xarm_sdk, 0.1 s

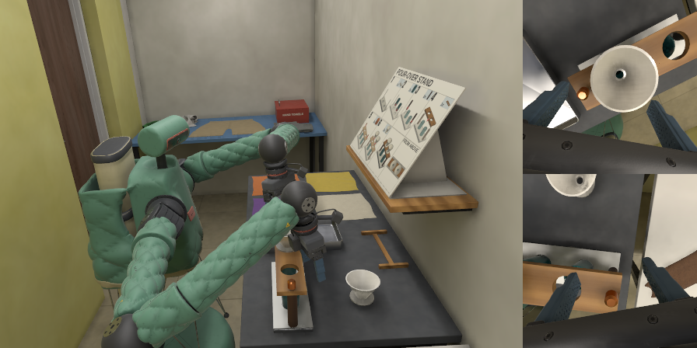R 551 -632 1023, 17 5 -98, 26 -97 0, 81. L 503 -406 1067, 12 -12 -99, -69 -72 0, 102. Base. Camera 398 -1450 1626, 4 93 -38, 100 -6 -6
right.set_servo_cartesian([550.7, -632.2, 1023.1, -179.8, -10.2, 15.1])
right.set_gripper_position(622)
left.set_servo_cartesian([502.7, -405.7, 1066.9, 179.8, -9.4, -43.5])
left.set_gripper_position(789)
base.move(0.0, 0.0, 0.0)

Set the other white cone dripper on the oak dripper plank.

right.set_servo_cartesian([551.3, -631.6, 1023.3, -179.8, -10.1, 15.1])
left.set_servo_cartesian([507.8, -359.6, 1071.5, 179.9, -8.2, -41.1])
left.set_gripper_position(758)
base.move(0.1, -0.2, 0.0)
